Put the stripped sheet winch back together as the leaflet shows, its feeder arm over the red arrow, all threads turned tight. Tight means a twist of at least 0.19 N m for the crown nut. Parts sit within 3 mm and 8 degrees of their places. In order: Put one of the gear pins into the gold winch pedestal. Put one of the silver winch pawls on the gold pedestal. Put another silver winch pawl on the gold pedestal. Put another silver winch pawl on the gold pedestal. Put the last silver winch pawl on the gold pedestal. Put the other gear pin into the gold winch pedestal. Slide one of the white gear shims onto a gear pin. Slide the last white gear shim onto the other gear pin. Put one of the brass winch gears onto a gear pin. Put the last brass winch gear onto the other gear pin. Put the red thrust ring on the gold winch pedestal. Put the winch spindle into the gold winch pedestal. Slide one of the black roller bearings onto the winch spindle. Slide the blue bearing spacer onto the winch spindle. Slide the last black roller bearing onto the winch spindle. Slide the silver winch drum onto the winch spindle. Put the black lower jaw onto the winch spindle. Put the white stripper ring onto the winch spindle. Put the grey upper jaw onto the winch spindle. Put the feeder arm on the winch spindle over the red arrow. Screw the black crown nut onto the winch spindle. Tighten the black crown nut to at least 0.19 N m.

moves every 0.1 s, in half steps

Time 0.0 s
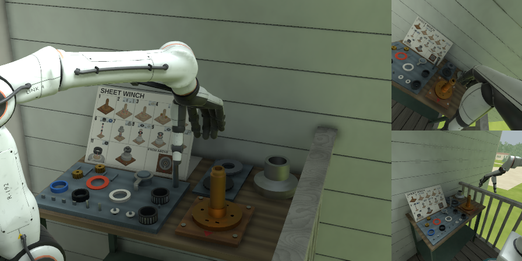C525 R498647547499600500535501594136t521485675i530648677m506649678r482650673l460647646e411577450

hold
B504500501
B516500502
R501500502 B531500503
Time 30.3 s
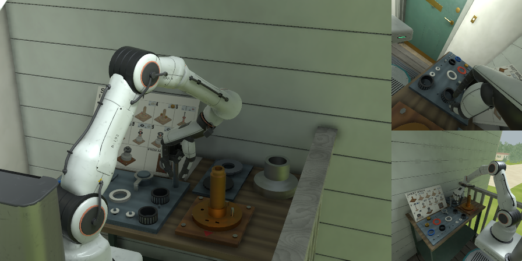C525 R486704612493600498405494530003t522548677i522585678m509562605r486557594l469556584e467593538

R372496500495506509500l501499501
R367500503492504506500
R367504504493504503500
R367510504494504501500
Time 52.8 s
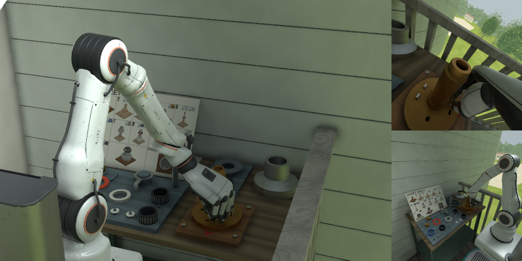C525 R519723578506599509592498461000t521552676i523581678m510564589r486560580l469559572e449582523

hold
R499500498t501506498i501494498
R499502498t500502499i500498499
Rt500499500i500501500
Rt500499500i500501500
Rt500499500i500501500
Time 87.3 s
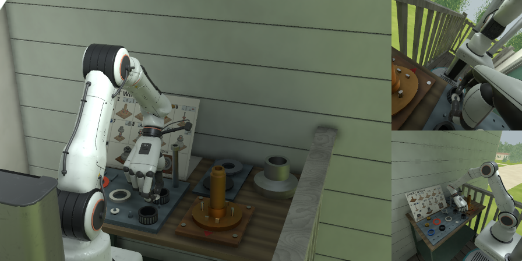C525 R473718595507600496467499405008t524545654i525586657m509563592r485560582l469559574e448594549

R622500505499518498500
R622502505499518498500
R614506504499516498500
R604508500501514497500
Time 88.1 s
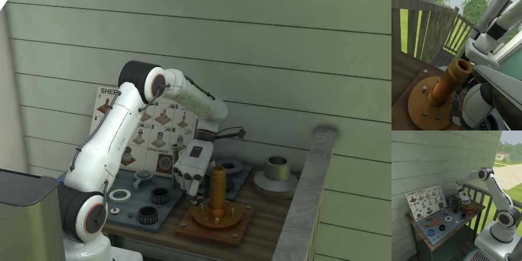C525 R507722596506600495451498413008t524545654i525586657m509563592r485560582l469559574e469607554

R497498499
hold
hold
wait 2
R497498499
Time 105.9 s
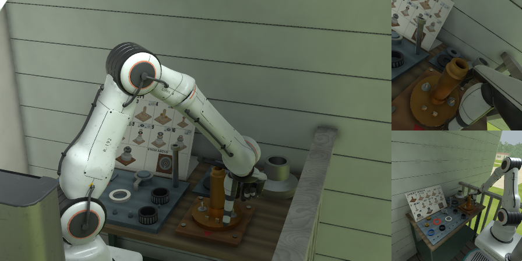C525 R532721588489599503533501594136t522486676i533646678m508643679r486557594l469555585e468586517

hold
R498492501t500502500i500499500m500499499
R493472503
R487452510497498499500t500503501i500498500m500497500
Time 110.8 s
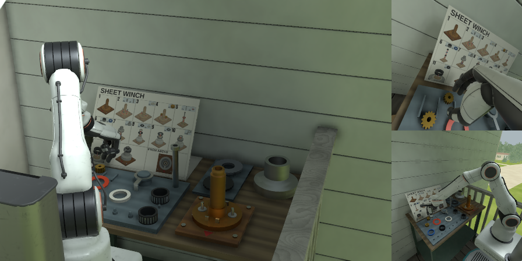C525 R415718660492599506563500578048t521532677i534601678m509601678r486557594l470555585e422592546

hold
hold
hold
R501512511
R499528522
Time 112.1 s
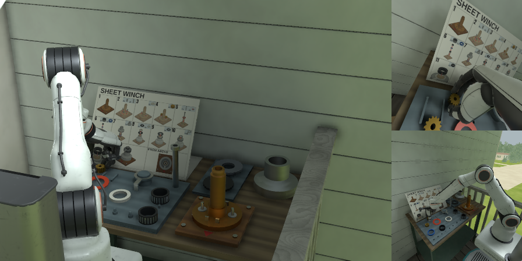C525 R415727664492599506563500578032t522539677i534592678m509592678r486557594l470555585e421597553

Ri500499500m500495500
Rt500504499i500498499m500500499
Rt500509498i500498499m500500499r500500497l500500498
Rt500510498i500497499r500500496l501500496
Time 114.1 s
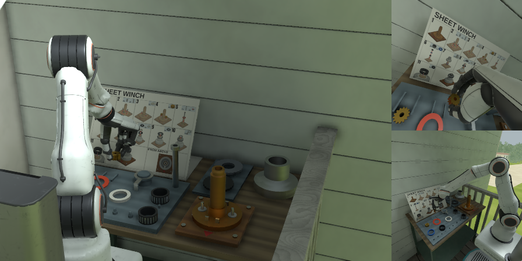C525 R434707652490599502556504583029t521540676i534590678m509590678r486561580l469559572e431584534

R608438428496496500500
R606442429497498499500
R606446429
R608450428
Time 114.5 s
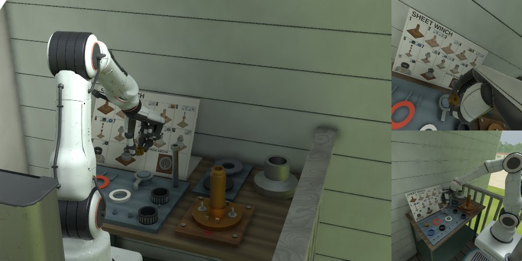C525 R457694637490599502554504584029t521540676i534590678m509590678r486561580l469559572e436578516

R612452424500502500500
R610456424500504500500
R615458425499506498500
R615462425499506498500
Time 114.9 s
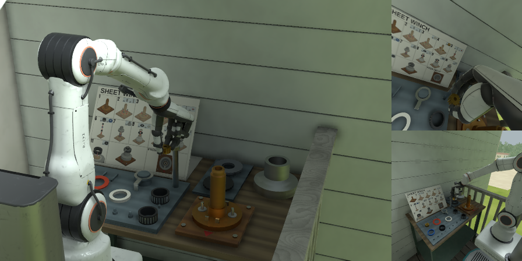C525 R481685622489599503556503583029t521540676i534590678m509590678r486561580l469559572e436577503

R613466425499506498500
R616470422
R616472422500502496500
R615478420
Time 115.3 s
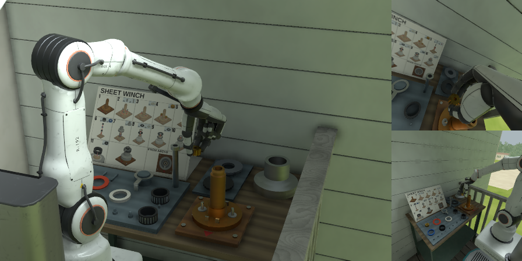C525 R505678606490599505558502581029t521540676i534590678m509590678r486561580l469559572e435576499

R611488422500496496500
R608502423499492494500
R590522434499488494500
R564542453497484495500
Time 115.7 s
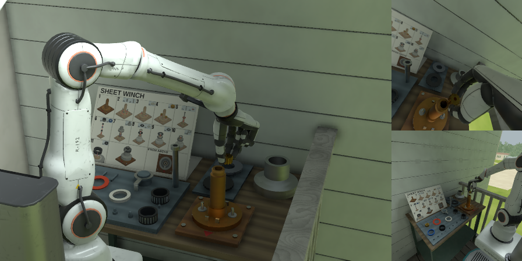C525 R527679591492600506553499585029t521540676i534590678m509590678r486561580l469559572e440577502

R537572470499480498500
R518598483499478503500
R505620496499478503500
R496620506501482502500
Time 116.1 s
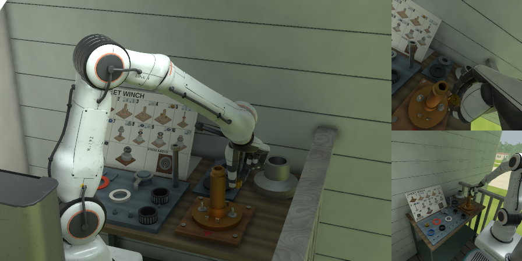C525 R533695587491599504541500591029t521540676i533590678m509590678r486561580l469559572e455580509

R492598506503488501500
R493572503502494499500t502509499
R496534502
hold
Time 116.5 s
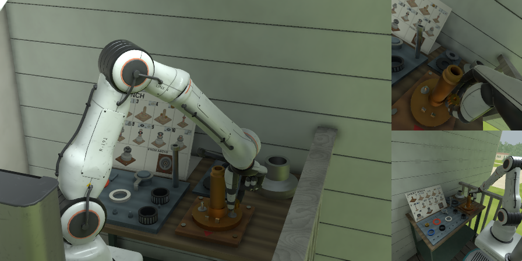C525 R532715588489599503533500594029t522540677i533590678m509590678r486561580l469559572e464584514

R497498499500500500500
hold
hold
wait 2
R497498499
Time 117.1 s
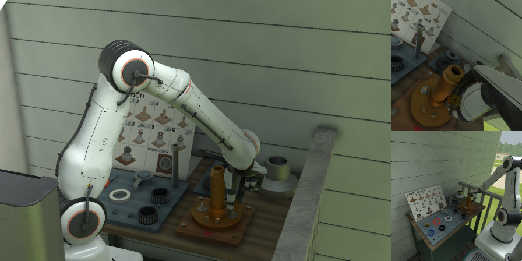C525 R532715588489599504533500594029t522540677i534590678m509590678r486561580l469559572e464584514

R496498500
hold
hold
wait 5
R499502498501500497500t500509498
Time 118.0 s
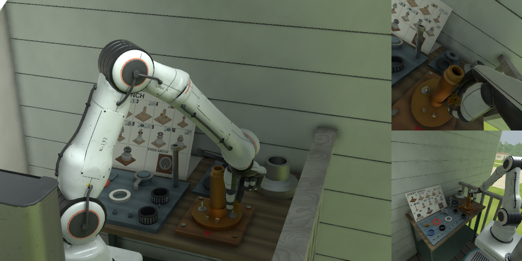C525 R531715588490599504533500594029t522540677i534590678m509590678r486561580l469559572e464584514

R499506498
R500506500501500497500
R500506500
R497506499
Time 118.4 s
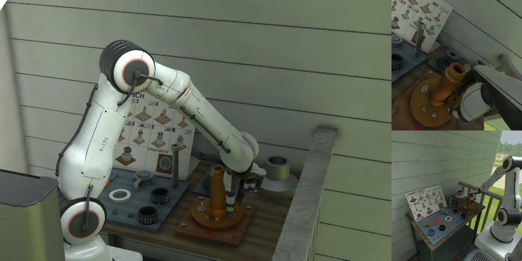C525 R532717588491600504533499594029t522540677i533590678m509590678r486561580l469559572e465584515

R497506499
R499508498
R499508498
R499508498
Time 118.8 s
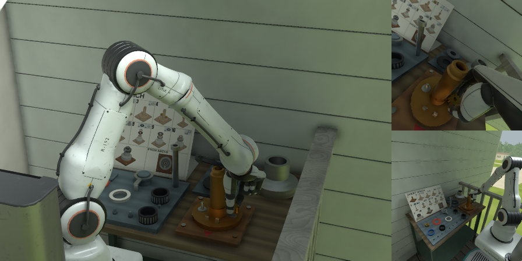C525 R532719588491600504533499594029t522540677i533590678m509590678r486561580l469559572e466585515

R498508501
R498508501
R499508498
R499508498
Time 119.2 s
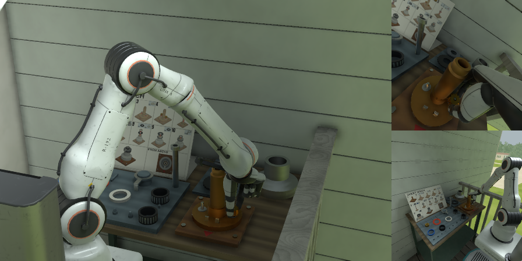C525 R532721588491600504533499594029t522540677i533590678m509590678r486561580l469559572e467585516

R499506498
hold
hold
hold
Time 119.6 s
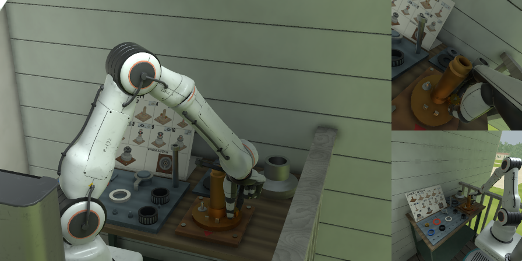C525 R532722588491600504533499594029t522540677i533590678m509590678r486561580l469559572e468586516

R497500499t500505499i500498500m500498500
Rt500501500i500499500m500499500
Rt500499500i500501500m500501500
Rt500498500i500501500m500502500
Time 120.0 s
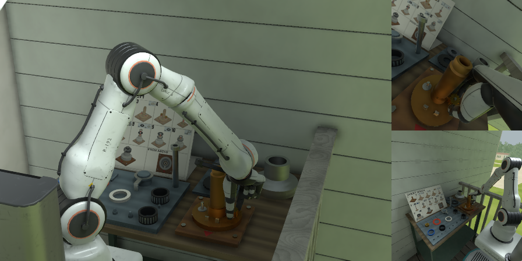C525 R531722588491600504533499594032t522538677i534592678m509591678r486561580l469559572e468586516

Rt500498500i500502500m500503500
Rt500497500i500503500m500503500
Rt500494500i500507500m500508500r500497504l501498505
Rt500496500r500496505l500498505
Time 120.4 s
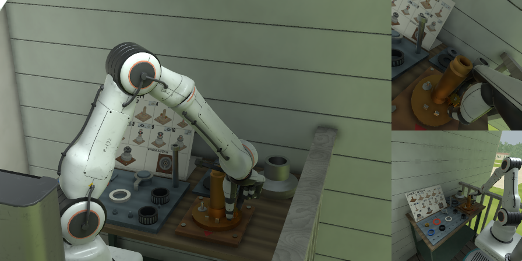C525 R531722588491600504533499594043t521534677i534597678m509598678r486559582l469558575e468586517

Ri500504500r500497509l501497508
Rr500499507l500499505
R500490500r500500506l500500504
R500466500r500500503l501500502
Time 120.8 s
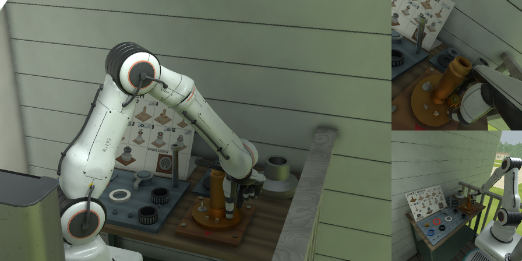C525 R531721588491600504533499594046t521533677i534600678m509600678r486557591l469556581e468585516

R501436502497496499500r500500503l501499503
R505406506494490496500l501500502
R504388514489486494500r500500502l500500502
R496382520481486493500
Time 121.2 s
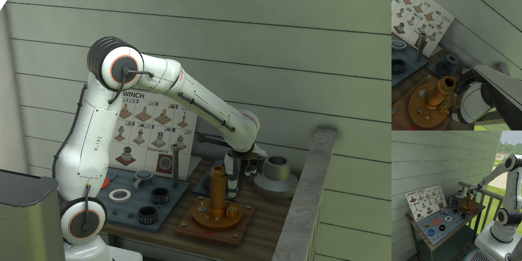C525 R532701590495600498526503597046t521533677i534600678m509600678r486557594l469556584e459581512

R487384524477486493500
R470402530474490497500
R448426535471496500500l501500500
R420454546470506507500
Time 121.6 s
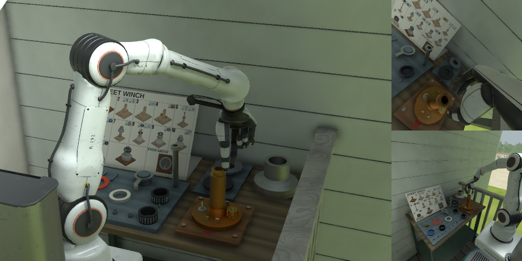C525 R524682595497598479522521595046t521533677i534600678m509600678r486557594l470556584e451579511

R398474556467514511500
R383494561467518511500
R378506559470522507500
R373512559473526504500
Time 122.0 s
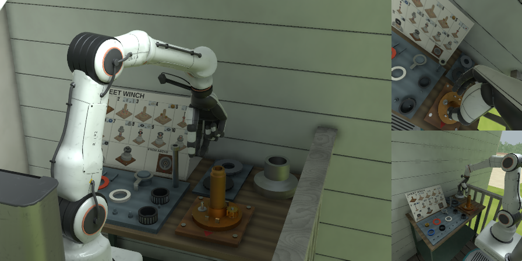C525 R499681607487590459534543583046t521533677i534600678m509600678r486557594l470556584e448580518

R374518556475528498500
R374522556478530495500
R375526554481534491500
R379528552486540489500
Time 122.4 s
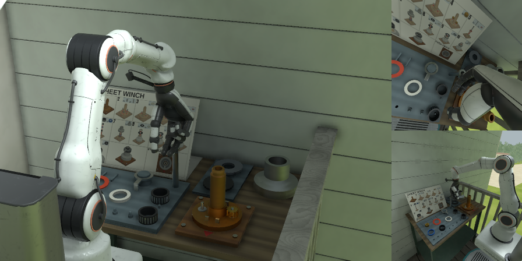C525 R472686618480584449556553564046t521533677i534600678m509600678r486557594l470556584e444583529

R379530552489544485500
R380530549492548484500
R379532548497552479500
R381534547502554477500
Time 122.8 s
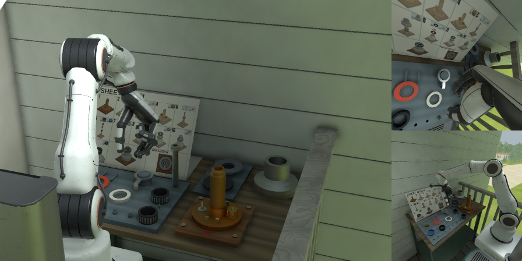C525 R445693629475585454582544536046t521533677i534600678m509600678r486557594l470556584e436589542

R378536546507554472500
R378538546512556470500
R377540544519554469500
R376542542527554468500
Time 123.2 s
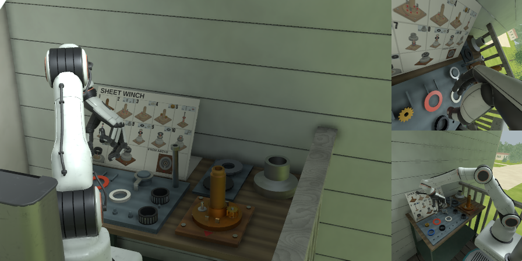C525 R419702640482595474598519502046t521533677i534600678m509600678r486557594l470556584e423598554

R379544539531552468500
R383550537537548470500
R394554534537540474500
R422552523531528481500
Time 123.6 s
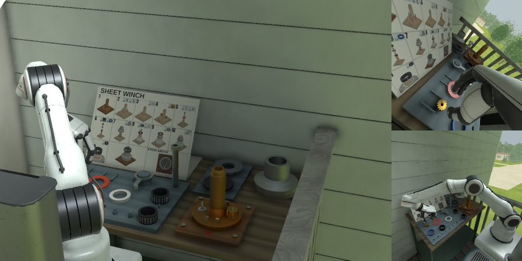C525 R396713649501600503596500472046t521533677i534600678m509600678r486557594l470556584e405612563

R453542513522516490500
R483522506513508499500
R498504501504502503500
hold
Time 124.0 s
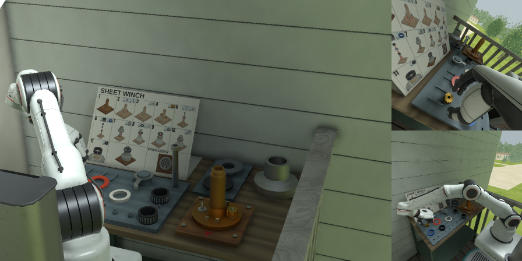C525 R392717651504599510594499466046t521533677i534600678m509600678r486557594l470556584e400617564

hold
hold
hold
R503498496
hold
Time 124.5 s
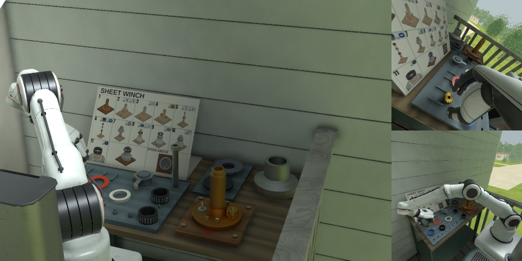C525 R392717651504599510594500467046t521533677i534600678m509600678r486557594l470556584e400617564

hold
hold
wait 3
R514512502
R524526509
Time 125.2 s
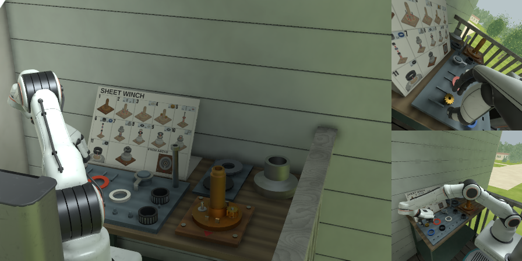C525 R394719652504599510594500467046t521533677i534600678m509600678r486557594l470556584e401617565

R524536509
R514534507500500500500t500504500i500496500m500496500
R507522501t500507500i500494500m500494500
R504508498i500494500m500494500
